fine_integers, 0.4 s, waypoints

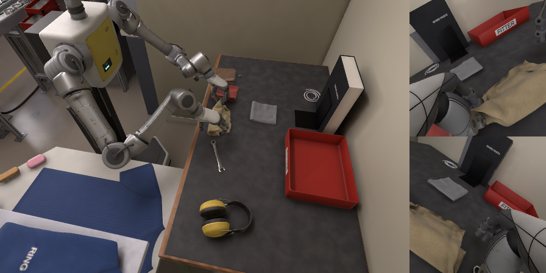R 658 -187 992, 3 10 -100, 100 7 3, 83, tips 10 1 134, 25 101 136, 6 100 136, -11 100 132. L 657 33 955, 2 -14 -99, -100 8 -3, 0, tips 18 -47 132, 25 -62 135, 7 -62 135, -11 -57 131. Base. Camera 761 -887 1820, -12 61 -78, 98 19 -1
65756,-18738,99232,-21051,-22665,-1367,8310,1047,109,13406,2480,10119,13577,647,9960,13562,-1129,9990,13164,65672,3296,95549,20711,-22477,1784,0,1815,-4699,13198,2471,-6245,13521,651,-6159,13478,-1135,-5675,13143,0,0,0

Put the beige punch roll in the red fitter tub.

65798,-18099,98362,-21046,-22666,-1376,7919,1056,368,13408,2474,9870,13526,610,9801,13513,-1134,10016,13165,65669,3311,95590,20704,-22477,1795,0,1915,-6494,12390,2268,-4792,12944,611,-5533,13203,-1138,-5750,13143,18,-12,-1
